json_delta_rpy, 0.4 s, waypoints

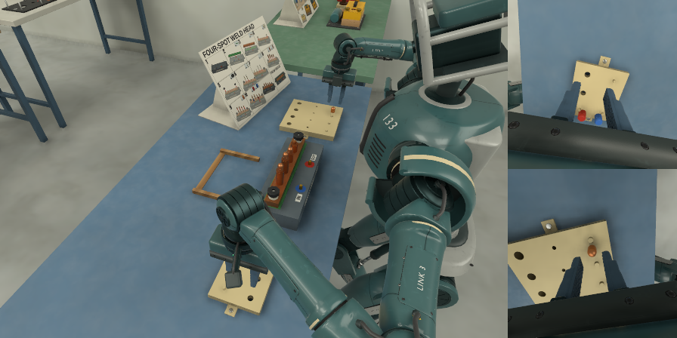R 288 -418 74, 0 0 -100, -100 0 0, 30. L 329 402 121, 0 1 -100, 100 1 0, 35. Base. Camera 184 723 736, 26 -69 -68, -94 -35 -1

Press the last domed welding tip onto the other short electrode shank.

{"right": {"position": {"x": 0.5, "y": 0.4, "z": -36.5}}, "left": {"position": {"x": 0.1, "y": 0.0, "z": 0.0}}}
